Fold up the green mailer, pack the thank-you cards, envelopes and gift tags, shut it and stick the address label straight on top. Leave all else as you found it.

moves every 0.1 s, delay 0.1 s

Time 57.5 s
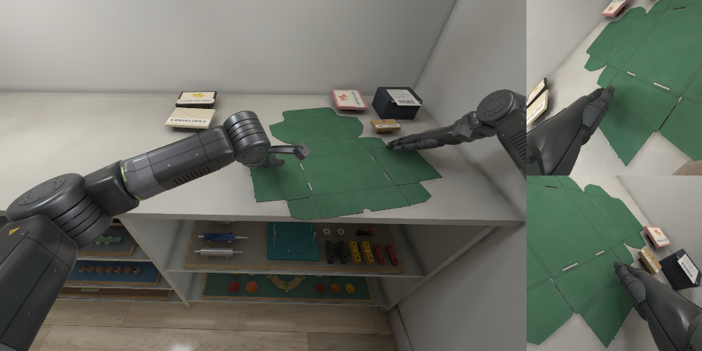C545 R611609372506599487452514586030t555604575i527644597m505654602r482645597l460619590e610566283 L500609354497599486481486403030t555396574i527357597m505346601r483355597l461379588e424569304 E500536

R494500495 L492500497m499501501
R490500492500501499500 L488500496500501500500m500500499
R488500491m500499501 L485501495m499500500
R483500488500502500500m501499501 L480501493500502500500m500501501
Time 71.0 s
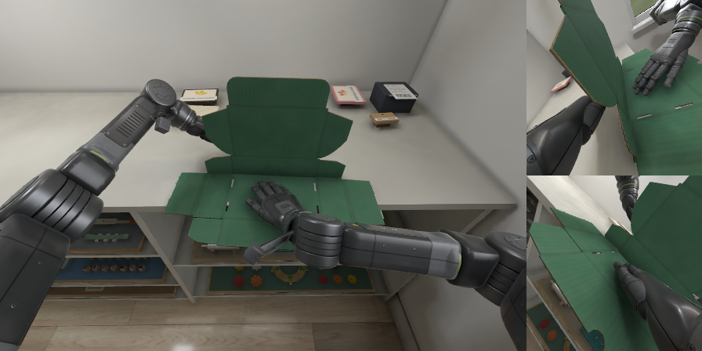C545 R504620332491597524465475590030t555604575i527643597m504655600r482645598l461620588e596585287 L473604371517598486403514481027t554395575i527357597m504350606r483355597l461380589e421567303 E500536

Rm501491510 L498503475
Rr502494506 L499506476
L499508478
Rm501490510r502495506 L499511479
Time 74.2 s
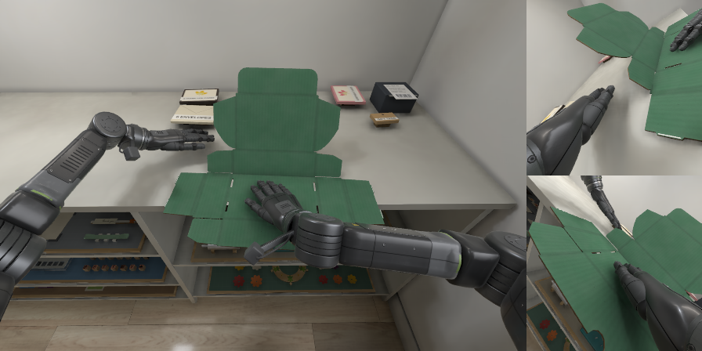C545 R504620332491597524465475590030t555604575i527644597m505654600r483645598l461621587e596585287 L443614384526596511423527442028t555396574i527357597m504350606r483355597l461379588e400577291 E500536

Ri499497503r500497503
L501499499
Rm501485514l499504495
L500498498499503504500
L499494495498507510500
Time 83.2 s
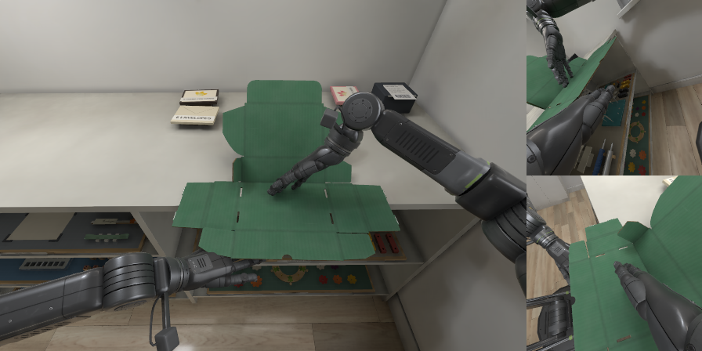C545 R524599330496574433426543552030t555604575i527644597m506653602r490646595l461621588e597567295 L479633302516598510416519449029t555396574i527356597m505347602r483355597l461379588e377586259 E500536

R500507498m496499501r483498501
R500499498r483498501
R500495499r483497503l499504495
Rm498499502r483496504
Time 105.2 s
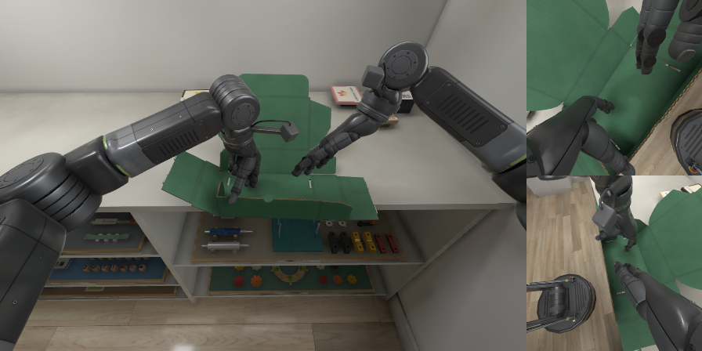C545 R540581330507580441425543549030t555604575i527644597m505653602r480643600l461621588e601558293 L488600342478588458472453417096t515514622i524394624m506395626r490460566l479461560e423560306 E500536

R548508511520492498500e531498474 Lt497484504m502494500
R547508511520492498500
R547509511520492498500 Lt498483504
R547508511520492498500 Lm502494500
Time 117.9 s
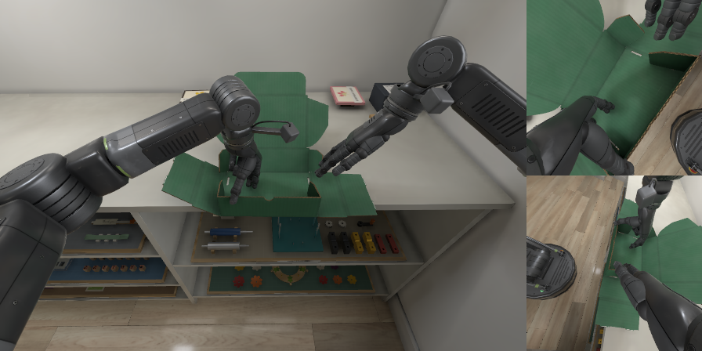C545 R553584337520595475408527529028t555604575i527643597m505651606r482645597l460621588e609558287 L488600342478588458471453417096t515511622i524394624m506394625r490460566l479461560e423560306 E500536

R487517518507501521500e507522490
R487517518507501521500
R487518518506501521500 Lm498483497
R488518518507502521500
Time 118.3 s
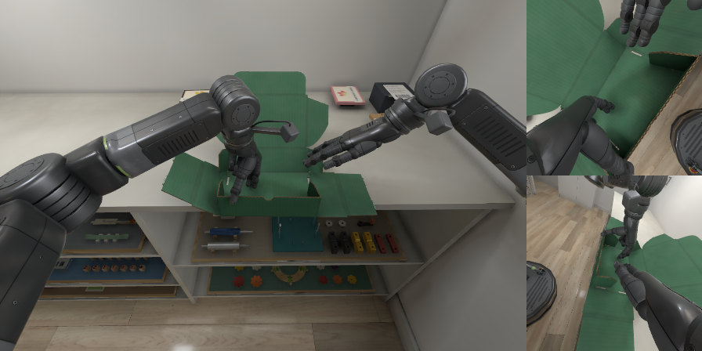C545 R548589343496598482405502531028t555604575i527643597m505651606r482645597l460621588e611564284 L488600342478588458471453417096t515511622i524394624m506394625r490460566l479461560e423560306 E500536

R487518518507502521500
R487518518507502520500 L496510499
R487518518507501520500
R487519518507501521500
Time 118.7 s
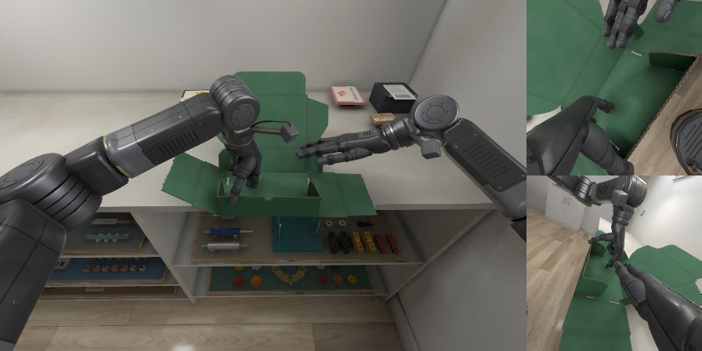C545 R543596350469595492409473532028t555604575i527643597m505651606r482645597l460621588e611574281 L488600342478588458471453417096t515511622i524394624m506394625r490460566l479461560e423560306 E500536

R487519517506501520500
R491521512504501514500
R494521506
R496518498502500502500
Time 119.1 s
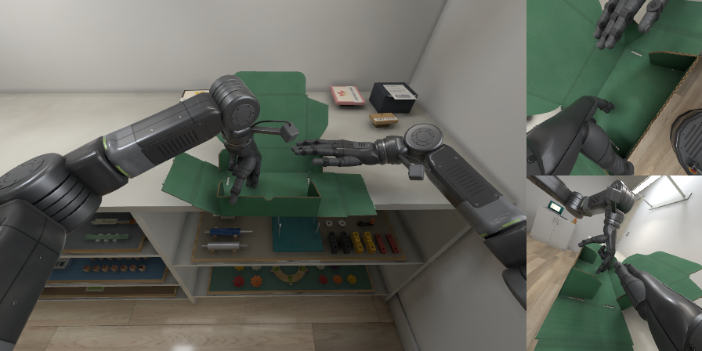C545 R538603355448585499418451531028t555604575i527643597m505651606r482645597l460621588e606585280 L488600342478588458471453417096t515511622i524394624m506394625r490460566l479461560e423560306 E500536

R496513493
R496510487502500499500l500502497e509503488
R495508483l500501498e511502487 Lm498483497
R494509482500500498500e511503487
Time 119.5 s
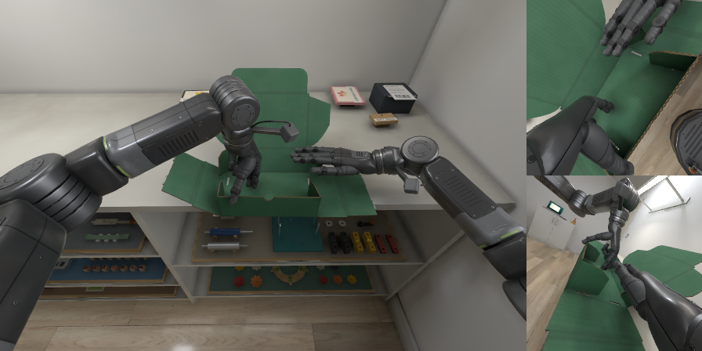C545 R537607352447585503419449529028t555604575i527643597m505651606r482645597l460624585e608588276 L488600342478588458471453417096t515511622i524394624m506394625r490460566l479461560e423560306 E500536

R494511483e509505488
R495513484499499499500l500497503e507504489
R496514486499499498500l500497503
R497515491500499498500l499496503
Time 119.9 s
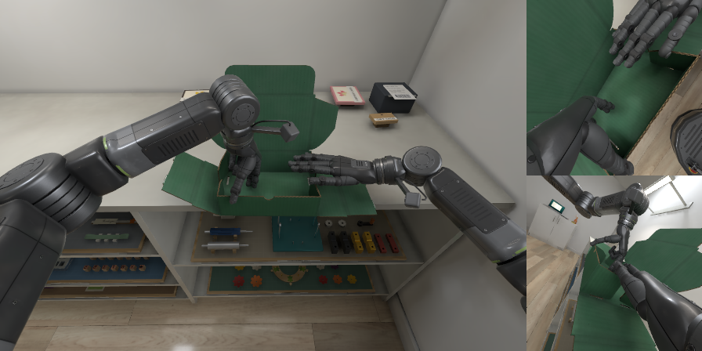C545 R535609347447585505419448527028t555604575i527643597m505651606r482645597l462625583e611589272 L488600342478588458471453417096t515510623i524394624m506393625r490460566l479461560e423560306 E500536

R498514497501500497500l497498500
R498512500l497496503
Rl496498500 Lt500497501
Rt500500501l496497501
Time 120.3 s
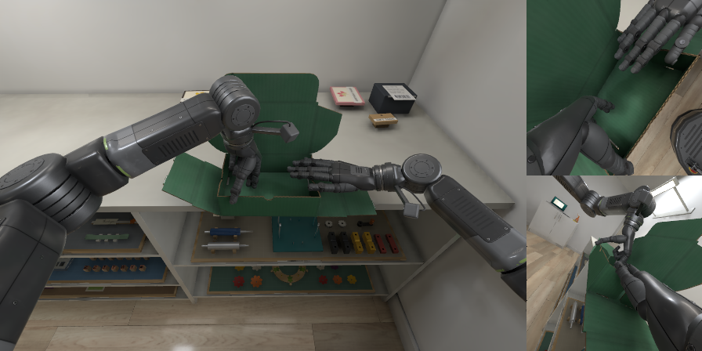C545 R535610346448585509419447525027t554605574i527643597m505651606r482645597l462624584e612590270 L488600343478588458471453417096t515510623i524394624m506393625r490460566l479461560e423560306 E500536

Rl495499498
R499510501t502499501l495498500 Lm498485497
R499509501l496499498
Rt502498503l499498500 L496507499t500493502i500505501m499501499
Rt500498503l500499500 L496500496t500494502i500510501m500510500
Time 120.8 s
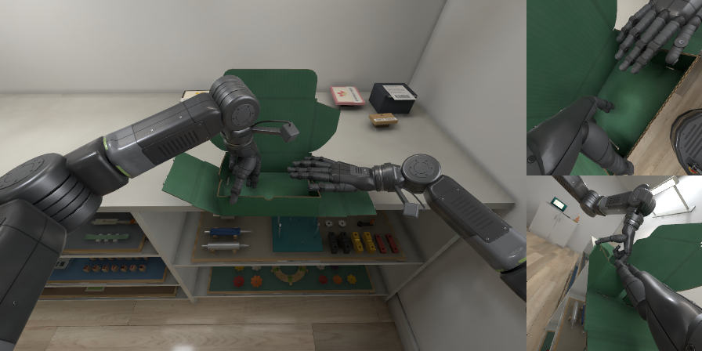C545 R535611346448585508419448526027t556605572i527643597m505651605r482645597l457625581e612590270 L488600343478588458471453417096t515510623i524394624m506393625r490460566l479461560e423560306 E500536

R499507501499500498500l500499502 L496487493i500514500m500512500
R499507500t497499504l501499503 L496467492i500512500m500514501e498480501
R499507499500500498500t499498505 L494454492500501499500t499499500i500512500m500512500e492466500
Rt497498505l501497504 L489453492502503498500i500506500m500512500e485465497
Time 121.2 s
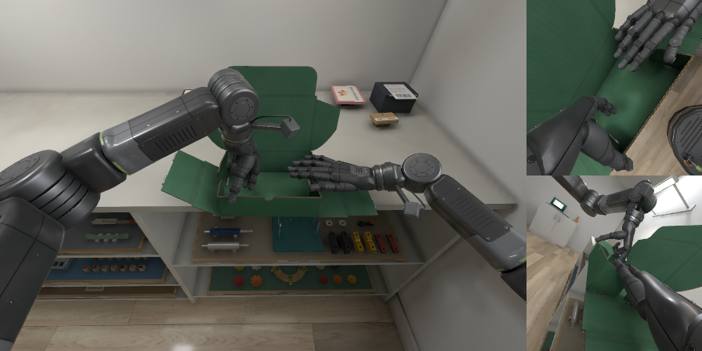C545 R535611345448585508419448526028t558604572i527643597m505651605r482645597l458626580e612590268 L487592339477586455472450418081t515505625i523411625m506407625r490460566l479461560e422554305 E500536

Rl501497505 L483464492505505496500t500501500i500505500m500505500
R499508499500500497500t498498505 L475475494509508493500t500499500i500501500
Rt498497505l501497505 L470483495512511491500t501483502i500507500m500505499r500500498l500500499
Rt498497505l501496505 L468486496513512490500t500499500i500501500m500502500r500500499l501500500
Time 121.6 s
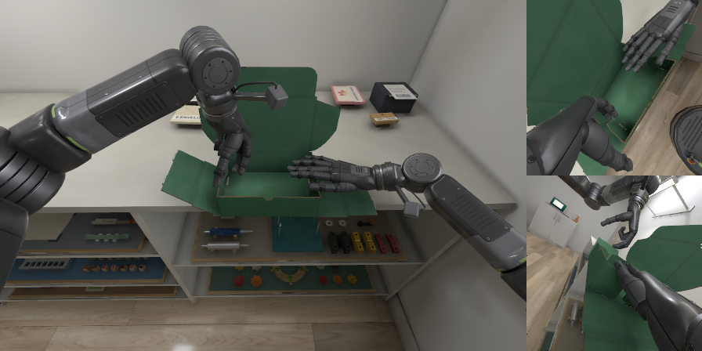C545 R535610345448585508419448526028t556604573i527643597m505651605r482645597l459625581e612590269 L482580337479590462464457417075t515506624i523417625m506414625r490460566l479461560e414548303 E500536

Rt498497505 L468486496513512490500t500497499i500499500l500500501
R500509499l501498503 L468487496513512490500t500496498r500500501l500500501
R500509499t499498505 L467490496512513490500t500491499
R500509499500499498500l500497503 L465497499511514489500t500493501i500504500m500504500l500500499
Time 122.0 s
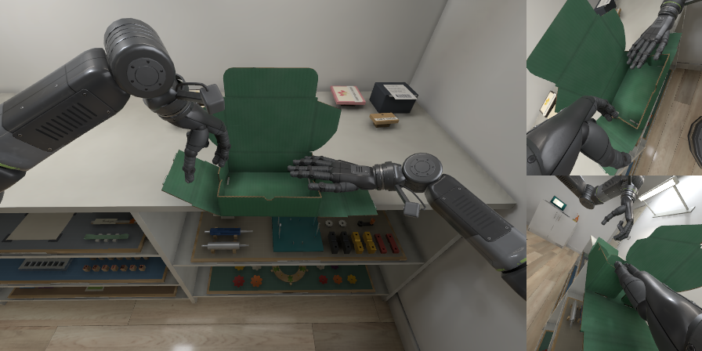C545 R535610346448585509419448525028t554604574i527643597m505651605r482645597l460624583e612590269 L469575337488598484445480419063t515495624i523417625m506417625r490460566l479461560e393552292 E500536

Rt499498505l500496505 L463503502510514489500t501478499i499512499m500512498r500500497l500500497
R500509499500500497500t499498504 L462508504510514489500t500497500i500501500m500501500r499500500l501500500
Rl500497504 L462509505510514489500t500503499i501495500m500495500r500500501l500500501
R500510500t499498504 L461510505510514489500m500493501
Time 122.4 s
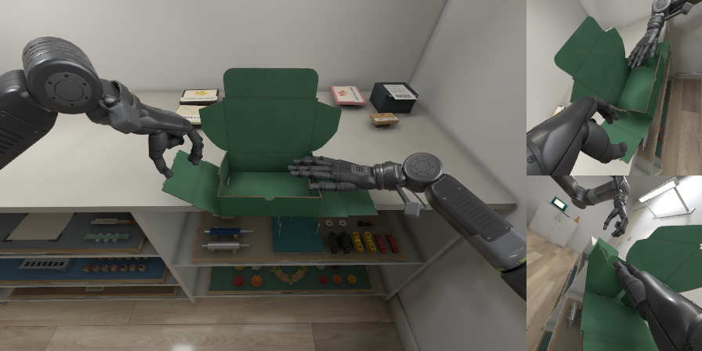C545 R535610346448585509418447524028t556604575i527643597m505651605r482645597l460623585e612590269 L457576338500600497430498428041t516481624i523425625m506424624r490460565l479461558e382558281 E500536

L461510505509514489500
R500510500500500498500 L461510505509514490500i500499500
Rt500497505 L465513507509515489500
Rl499497503 L472518509509515489500
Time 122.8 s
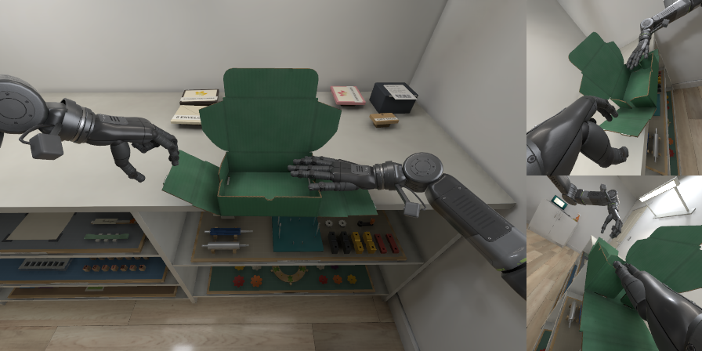C545 R536610346448585510418448524029t556604575i527643597m505651605r482645597l460623585e613590269 L443579340515599508420517443057t515489624i524418625m506417625r490460566l478461560e373563266 E500536

Rt499497505 L479523510507515488500
Rt500497504 L483526511506514488500
R500510500500500497500 L490530510506513488500
Rt500497504l500498502 L499536507505512489500
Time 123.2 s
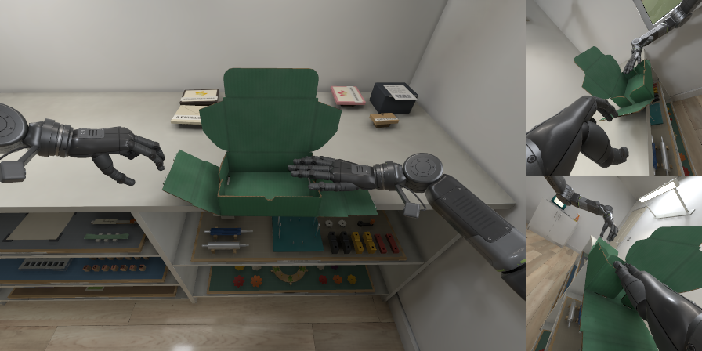C545 R536610346448585511418447524028t555604575i527643597m505651605r482645597l460622586e613590269 L433588345535593514415538464057t515490624i524418625m506417625r490460566l478461560e372571261 E500536

Rl500499502 L505534503504509492500
R501510499t501497504l500499501 L505520501502505496500
Rt502497504 L503506500
Rl500495505
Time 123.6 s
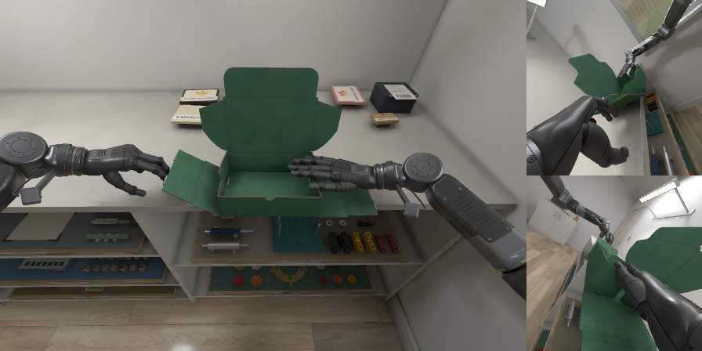C545 R536610346449585511418447524029t555604575i527643597m505651605r482645597l460624584e613590269 L434599346545588514416547474057t515490624i524418625m506417625r490460566l478461560e375577262 E500536

Rl499494505
R500511499t500498503l498498501
Rl498499500
Rt500499502l497499499
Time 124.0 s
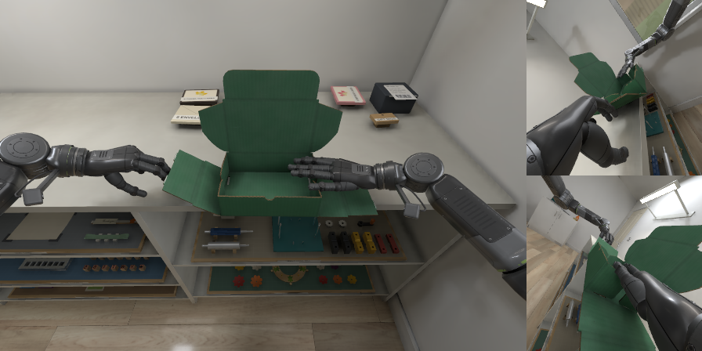C545 R536609347449585513418447523029t555603575i527643597m505651605r482645597l462622587e613590269 L435599346545588514416547475057t515490624i524418625m506417625r490460566l478461560e375577263 E500536

Rt500499502l497499499
Rt501499502l497499499
Rl497499499
Rl497499498
Rt499498503l498500497
Rt501497503l499499499
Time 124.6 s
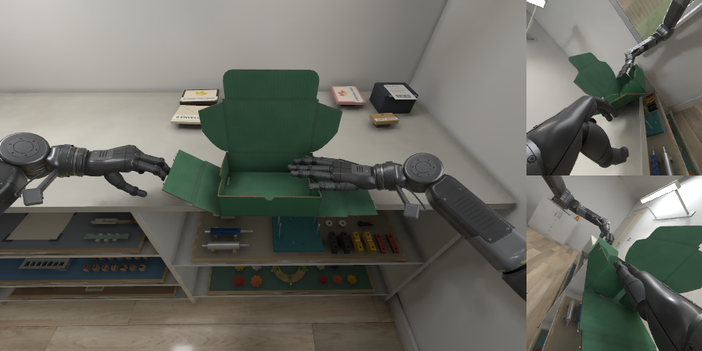C545 R536610346449585512418447523028t555604574i527643597m505651605r482645597l459623585e613590269 L435599346545588514415547475057t515490624i524418625m506417625r490460566l478461560e375577263 E500536

Rt501497504l500502496 L502498499
Rt500497505l500500499 L513493499500501501500
Rt502496505l501500500 L525488499
Rt501496506l501499503 L533485499500502502500e505496512
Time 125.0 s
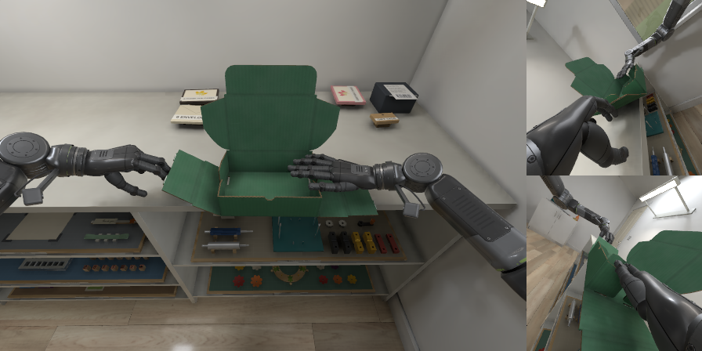C545 R536610346449585511418448524028t556605573i527643597m505651605r482645597l458623582e613590269 L436598345545588513415547475057t515490624i524418625m506417625r490460566l478461560e375577263 E500536

Rl502499503 L534485499499502502500e506495513
Rt502496506 L534484499499502502500e507495515
Rt500497505l501499503 L534484499499503501500
Rt499497505l501499503 L532484500500505501500
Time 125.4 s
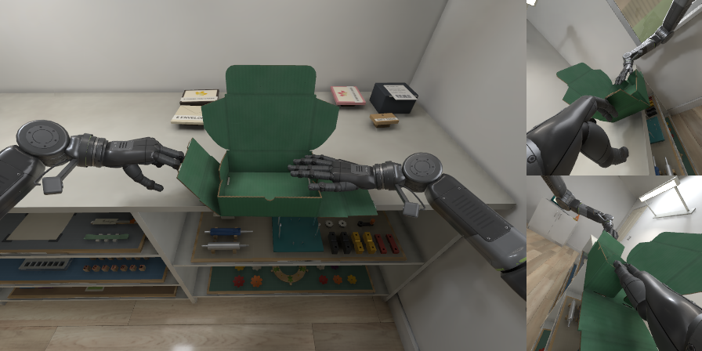C545 R536610346449585511418448524029t557604574i527643597m505651605r482645597l460624583e612590269 L448593345543590511414545477057t515490624i524418625m506417625r490460566l478461560e377576268 E500536

Rt498497505l501498503 L529486501500508500500
R499510498l500498502 L525491503501508498500m500499500
R499512497498499498500t499498505l500498502 L521496503501508496500
R498513497l500497503 L519500502501508495500
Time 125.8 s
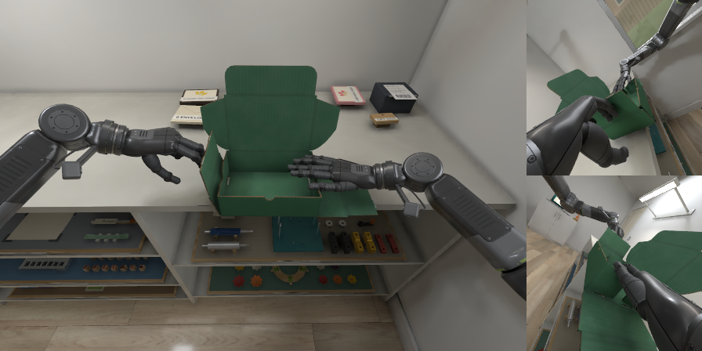C545 R535610346449585511418448524029t555604575i527643597m505651605r482645597l461624584e612590269 L459587345544590508412545484057t515490624i524418625m506418625r490460566l478461560e383576275 E500536

R497513497497500498500t499498505l500497504 L518500502501508495500
Rt500497504 L520503502500507495500
Rt502497503l499497504 L521505502500506494500
Rt502497503 L521507502500506495500
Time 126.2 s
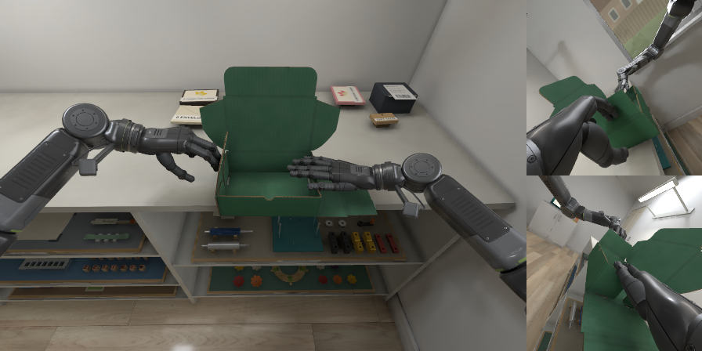C545 R535610346448585509419447525028t554605574i527643597m505651605r482645597l461625583e612590269 L468588346551586503414551494056t515490624i524420625m506417625r490460566l478461560e390580281 E500536

Rt502496505l499495505 L522508502500505495500i500496501e513507509
Rt501496505 L522509501i500494500e511506507
Rl498495505 L520510500i500494500
Rl498496505 L513507500
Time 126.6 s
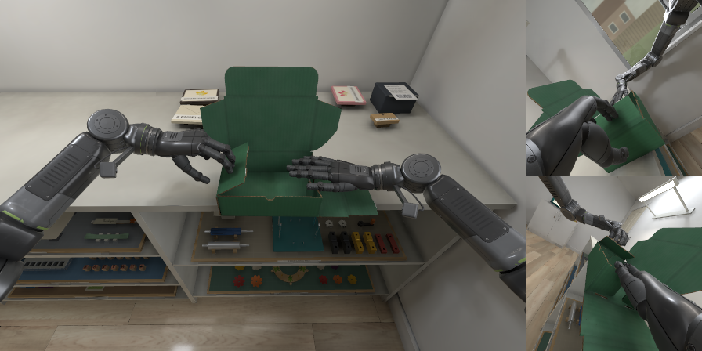C545 R535610346448585510419447525028t553604574i527643597m505651605r482645597l461623584e612590269 L475590346556583500417556499057t515490624i524419625m506417625r490460566l478461560e394582284 E500536

Rt503496504l498495505 Li500500501
Rt504496504l498495505 Li500502500
Rt505496504 Li500502500
R500513498
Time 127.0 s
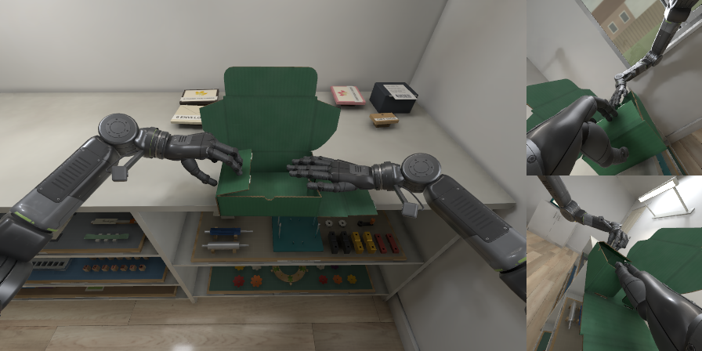C545 R535610346448585510419447525028t552604575i527643597m505651605r482645597l461623585e612590269 L478591346556583500417556499058t515490624i524416626m506417625r490460566l478461560e395583284 E500536

R500513497497499498500l498496505
R499513496495499498500t502497504l497495505
R499514495493499498500t501497504l497495505
R499514494492500499500t500498503
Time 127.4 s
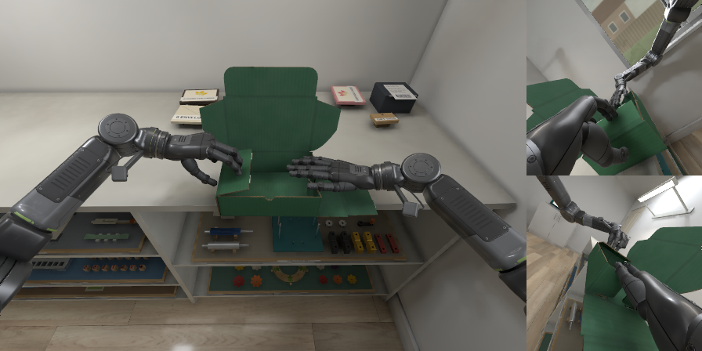C545 R534610345447585508419447526028t553604576i527643597m505651605r482645597l460624584e612590269 L478591346556583501417556499058t515490624i524417625m506417625r490460566l478461560e395583284 E500536

R500514495493500499500t499499503
R500514496494500498500t499499502 Lm500500501
hold
Rt502498501l498493508
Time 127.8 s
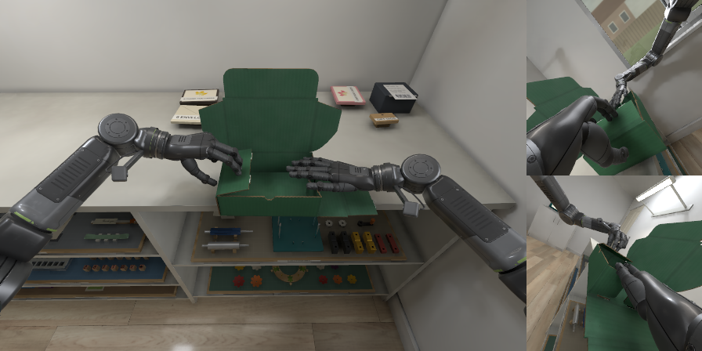C545 R534610344446584505420447527028t550605576i527643597m505651605r482645597l460625583e612590269 L478591346556583501417556499058t515490624i524417625m506417625r490460566l478461560e395583284 E500536

Rt501499501
Rl497492509 L501502501501500501500t500496500i500503500m500503500
Rl497491509 L505505501502500505500t500494500i500505500m500505500
Rt501499501l497490510 L510509502504499509500i500505500
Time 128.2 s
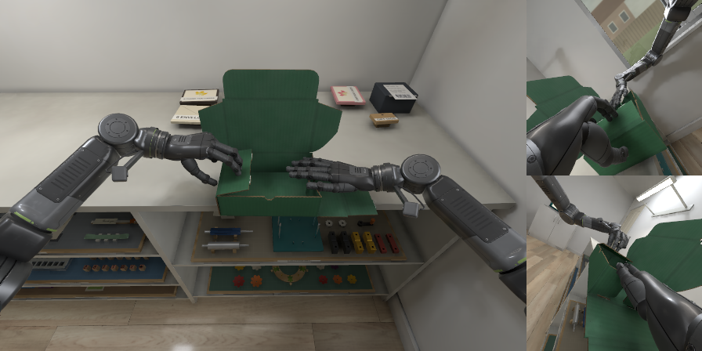C545 R534610344446584506420447527027t549605575i527643597m505651605r482645597l461625583e612590269 L478592347556583501417556499055t515488624i524419625m506417626r490460566l478461560e395583284 E500536

Rt501499501l496491509 L510511501506498513500t500495500i500505500m500505499
Rl496491508 L507512501508497514500t500501500i500505500m500505500
Rt501499501 L505513500510496514500t500494500i500503500m500503500
L504513499510495514500t500493500r500500498l501500499
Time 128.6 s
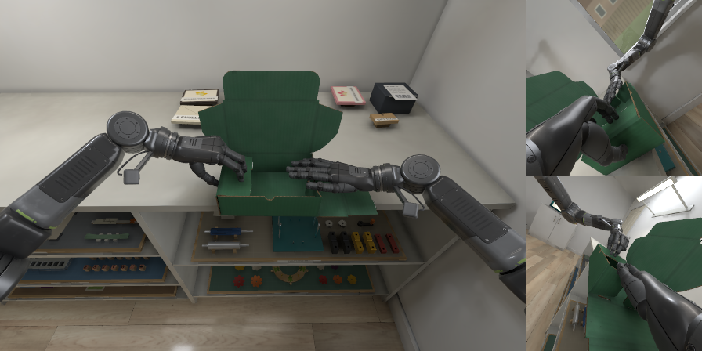C545 R534610344447584506419447527027t548606575i527643597m505651605r482645597l461622586e612591269 L480596347540591512408540501046t515486624i524425625m506424625r490460566l478461560e394580286 E500536

Rt501499501l495493507 L503512499511496514500t500490500i500502500m500501500l501500498
L502511499510497514500t501492499m500502499r500500498
L502511499510498515500r500499498
Rt501499501 L502510499510497515500i500502500l500500499e497488502
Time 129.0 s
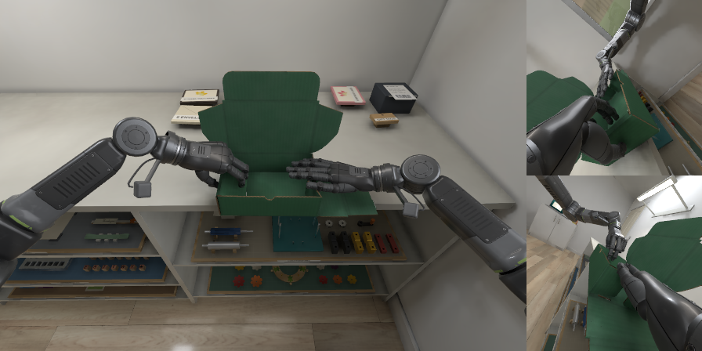C545 R534610344447584506419447526027t548606574i527643597m505651605r482645597l460623585e612591269 L480599347524594525403525501041t515481624i524425625m506426625r490460564l479461558e392577285 E500536

R501512501496500498500 L501508499510498513500t502494500i500505500m500503500
R502511501497500497500 L500506499509499510500t502493499i500505499
R503510502498500497500l495492508 L499505499509499508500t502492499i499506499m500504500r500500499
R503509502498500497500t501499502 L499504499508499507500t502490498i499505499m500504499l500499499
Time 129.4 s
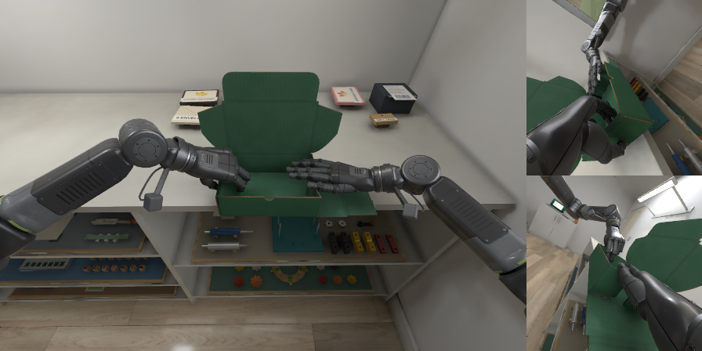C545 R535610345447585508419447525026t547606574i527643597m505651605r482645597l459622586e612591269 L479601347507592539400508501033t515477623i523429625m506429624r490459563l479461557e391574286 E500536

L499503500506499506500t501490499i500505500m500504500
Rl497493506 L499502500503500504500t502490498i500506499m500504499r500500499
Rl498493506 L499501501501500503500t502489498i500506499m500504499l500500499
L499501500501500502500t502488498i499507499m500504499
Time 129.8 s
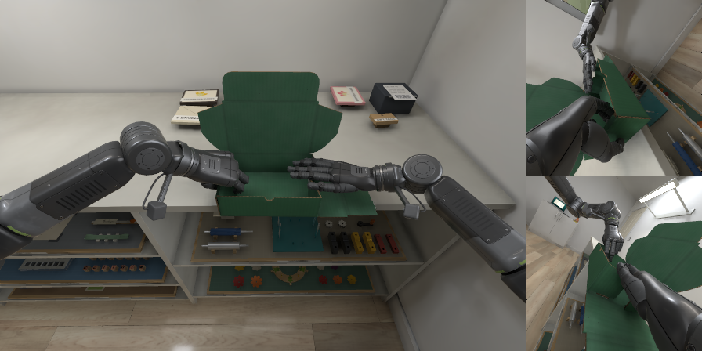C545 R535610345448585510419447524027t548606574i527643597m505651605r482645597l458620588e612590269 L478602347502590544400502500025t515473623i524432625m506434624r490459562l479460556e391573286 E500536

Rl499497502 L500500500t502488498i499508499m500504500r500500499
Rt500499502l499499501 L500500500501500501500t502487497i499508498m500504499
Rl499498502 L500499500t502485496i499509498m500506499l501500499
Rm500503496l500498502 Lt502484495i499508498m500506498r500499499
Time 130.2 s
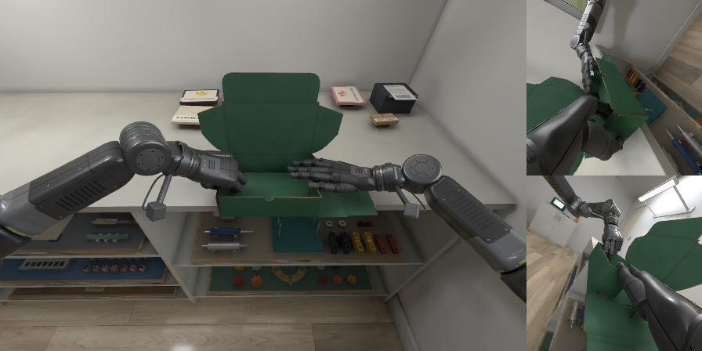C545 R535611345448585508419448525026t550606574i527643597m505651605r482645597l457619589e612590269 L477602347500589545400500500017t515469623i523437624m506438623r490459561l478460555e391573285 E500536

Rl500499501 L501498500t502483495i499507498
Rl501500501 Lt502482494i499506498m499505498
Rl501500500 L501498500t502482494i500506499m499505499r499500499
Rl502499501 L501498500t502482494i500507498m500506498l500499499
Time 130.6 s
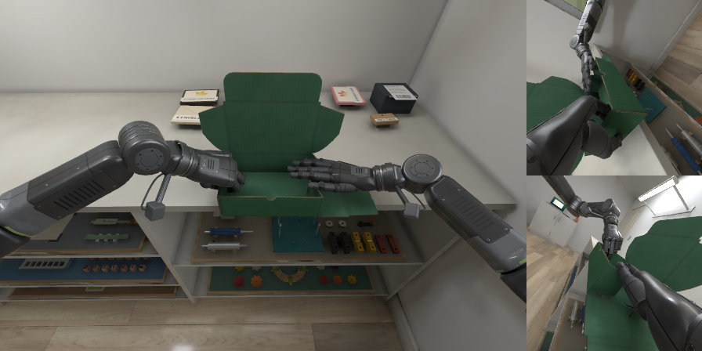C545 R535611345448585508419448525026t550606574i527643597m505651605r482645597l458621587e612590269 L477602347500589545400500500007t516464622i522443623m506442622r490458560l479460555e391572285 E500536

Rl503495505 Lt502482493m500506498
Rt499499502l502499500 Lt502480493i499507498m500508497
Rl501500499 Lt502479492i498508498m499509497r500499499
Lt502478491i498509497m499510496l500500499
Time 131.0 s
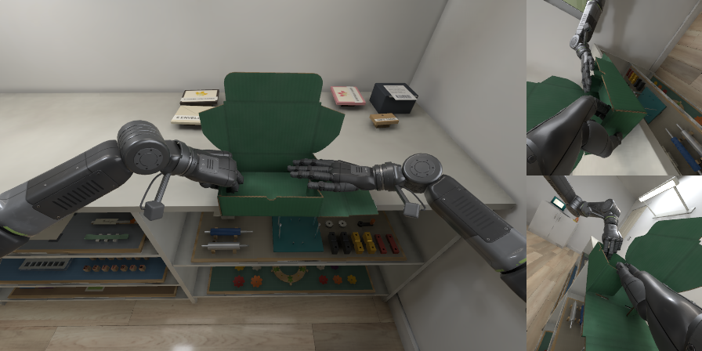C545 R535610346448585509419448525027t550605575i527643597m505651605r482645597l461622587e612590269 L477601347500589545400500500004t516463623i523444624m506444623r490458559l478459554e390572285 E500536

Rl500500499 Lt503475489i498511496m499511495
R500509498l499500499 L502499500500500498500t503474489m500512495r500500499
R500504498l499499499 L501499500500500493500t503473488i499511496m500512494
R500498498l499499499 L500500500500500488500t503472487
R500492498l499499498 L499500500500501485500t503470486i498511495m498512493
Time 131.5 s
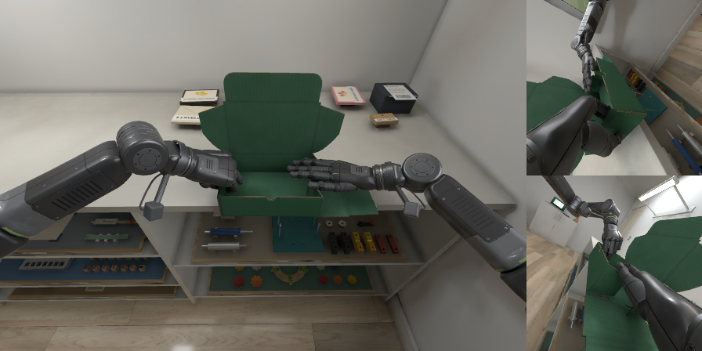C545 R535610345448585508418448525027t550605575i527643597m505651605r482645597l461622587e612590269 L477601346504589545400505500004t516463623i523445624m507445623r490458558l478459553e389574283 E500536

R500488498t499500500l499500497 L498500499499501485500i497512495m498514493r500499499l500500499
R500489498l499501497 L497500500495501488500t504470485i497513494m498515491
Rt505500499l500501500 L497502501490502492500t505470485i498514494m499517490
Rl500500502 L498503502487503495500i498515493m500518489r500500499l501499499
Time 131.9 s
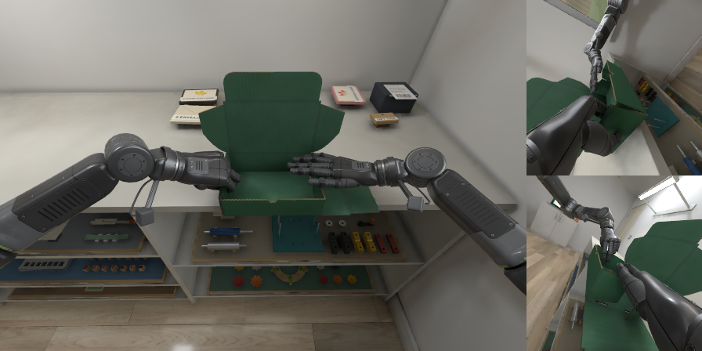C545 R535607344449586506418449526028t549605576i527643597m505651605r482645597l460622585e613588269 L477602346519588543402521501003t514461623i522444625m504443624r490457557l478459552e386577279 E500536

Rt505499499l500500501 L498504502486503496500t506469484i498517492
L498506501485504495500
Rl500501499 L498508500486504496500t504468483i498518492m497518490
L498509499490502497500
